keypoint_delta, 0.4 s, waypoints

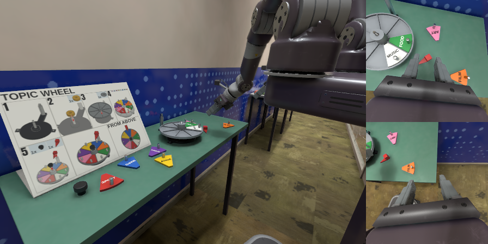R 439 175 1033, -55 78 28, 45 0 89, 62. L 158 244 888, -51 74 44, 65 1 76, 40. Base. Camera 361, 1 32 95, 100 -3 0

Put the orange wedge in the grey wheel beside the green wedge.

R500500500 L590543580566493529537494568 B500500500
